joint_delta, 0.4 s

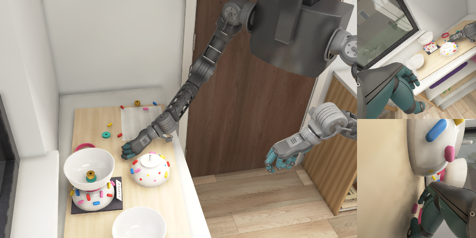R joints 4 20 -16 81 -39 -41 5, 581 -404 19, 29 -78 -56, 94 34 0, 23, tips 17 20 106, 16 73 107, 6 43 73, -10 40 65. L joints 32 51 -22 115 66 -79 -2, 518 242 313, 0 0 -100, -77 64 0, 40, tips 15 -19 125, 23 -74 125, 6 -74 125, -10 -40 66. Torso joints 458. Base. Camera 1408 492 1183, -62 -46 -63, -62 78 4

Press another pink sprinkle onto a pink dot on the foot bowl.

R479520504591553445446500t500500500i500500500m500500500r500500501 L500500500500500500500499t500500499i500500500m500500500r500500500 B500500500
